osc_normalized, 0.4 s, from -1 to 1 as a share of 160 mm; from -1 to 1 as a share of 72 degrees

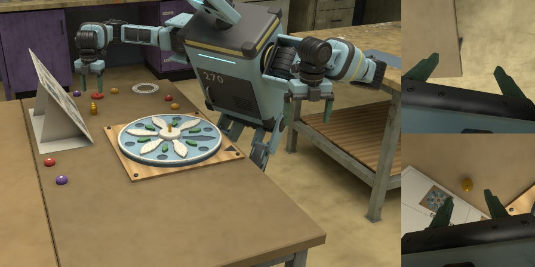R 430 -433 112, 0 1 -100, -36 93 1, 62. L 422 496 243, 0 0 -100, -69 72 0, 110. Base. Camera 1612 985 835, -72 -53 -46, -60 80 1

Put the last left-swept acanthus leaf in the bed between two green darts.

[-0.004, -0.602, 0.001, 0.000, -0.001, -0.207, -0.12, 0.000, 0.000, 0.000, 0.000, 0.000, 0.000, -1.00, 0.000, 0.000, 0.000]
